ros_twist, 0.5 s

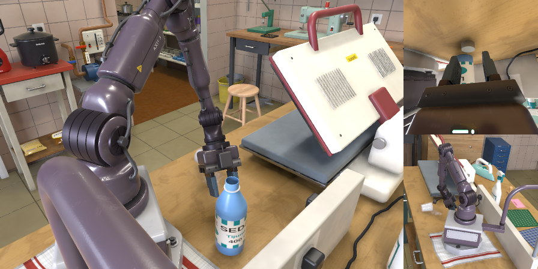R 258 88 62, -1 -51 -86, 100 5 -4, 44. Camera 25 -431 533, 28 83 -48, 94 -33 -2

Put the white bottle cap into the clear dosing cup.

twist: {linear: {x: -0.012, y: -0.046, z: -0.019}, angular: {x: -0.41, y: -0.10, z: -0.08}}
gripper: {position: 0.044}
